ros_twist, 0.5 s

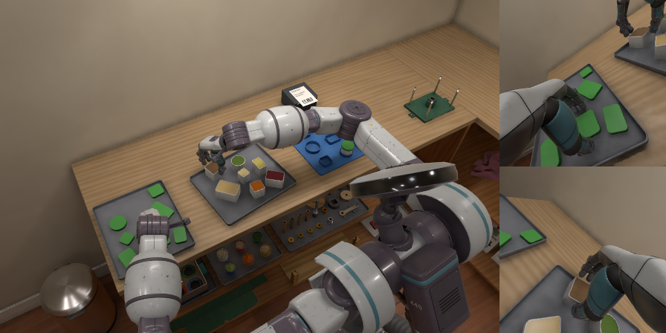R 791 209 63, 0 0 -100, 98 21 0, 62, tips 21 17 153, 34 99 155, 9 99 155. L 640 512 33, 0 0 -100, -100 5 0, 67, tips 21 -14 153, 34 -102 155, 9 -102 155. Base. Camera -148 640 1248, 55 -35 -76, -55 -84 -1

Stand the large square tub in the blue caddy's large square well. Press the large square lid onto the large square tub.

right_twist: {linear: {x: 0.000, y: 0.000, z: -0.029}, angular: {x: 0.00, y: 0.00, z: 0.00}}
right_gripper: {position: 0.058}
right_thumb: {thumb_x: -0.001, thumb_y: 0.006, thumb_z: -0.001}
right_index: {index_x: 0.000, index_y: -0.004, index_z: 0.000}
right_middle: {middle_x: 0.000, middle_y: -0.004, middle_z: 0.000}
left_twist: {linear: {x: 0.000, y: 0.000, z: -0.020}, angular: {x: 0.00, y: 0.00, z: 0.00}}
left_gripper: {position: 0.064}
left_thumb: {thumb_x: 0.000, thumb_y: -0.007, thumb_z: 0.000}
left_index: {index_x: 0.000, index_y: 0.005, index_z: 0.000}
left_middle: {middle_x: 0.000, middle_y: 0.000, middle_z: 0.000}
cmd_vel: {linear: {x: 0.000, y: 0.000}, angular: {z: 0.000}}
